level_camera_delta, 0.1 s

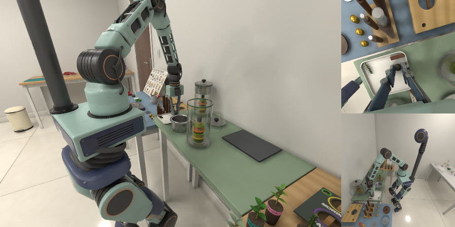R 19 398 920, 0 100 1, 90 0 43, 21. Base. Camera 1205, -1 40 92, 100 3 0

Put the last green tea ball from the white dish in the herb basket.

R500487494500500500498
